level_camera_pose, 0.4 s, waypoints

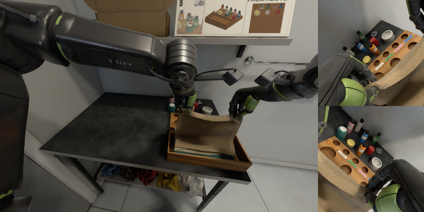R 276 249 289, -6 100 -1, -7 0 100, 1, tips 16 45 122, 20 61 126, 4 61 125, -12 55 121, -27 57 109. L 106 246 308, 7 100 -2, -37 0 -93, 0, tips 18 -45 122, 22 -60 126, 4 -59 125, -13 -53 122, -28 -55 109. Base. Head 8 35. Camera 444, 0 58 81, 100 0 0
R569562322494600499493500600001t500500500i500500500m500500500r500500500l500500500 L527562327507600498463500407000t500500500i500500500m500500500r500500500l500500500 B500500500 E500500

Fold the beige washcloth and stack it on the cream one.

R570570332494600499493501600000t503521490i500483494m501491496l500501500 L528569337506600496463499407000t501479489i498519493m500507496 E500501
